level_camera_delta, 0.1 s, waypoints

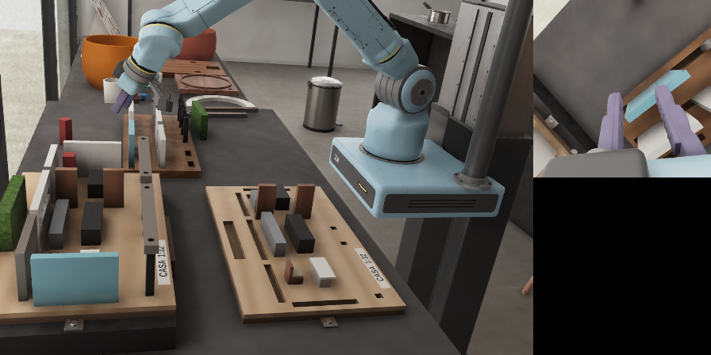R -281 370 1165, -48 87 15, 29 0 96, 31. Base. Camera 508, 4 40 92, 99 -11 0

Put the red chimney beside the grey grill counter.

R390510560503516509500 B500500500
